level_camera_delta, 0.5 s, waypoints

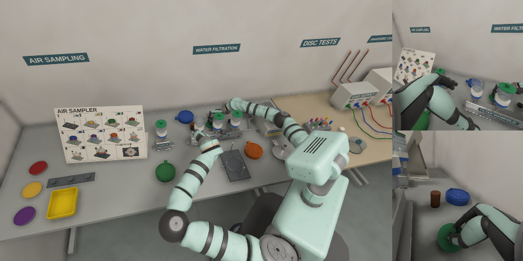R 150 973 928, -32 84 -44, -81 0 58, 3, tips 13 27 105, 14 48 106, 5 37 61. L 86 738 618, 39 71 59, 83 -1 -55, 81, tips 13 11 103, 18 -89 104, 3 -89 105. Base. Camera 996, 5 75 66, 100 -6 0

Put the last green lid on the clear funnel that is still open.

R499469499500499500497t501514495i502487494m500500496 L500500500t500500500i500500500m500500500 B500500500
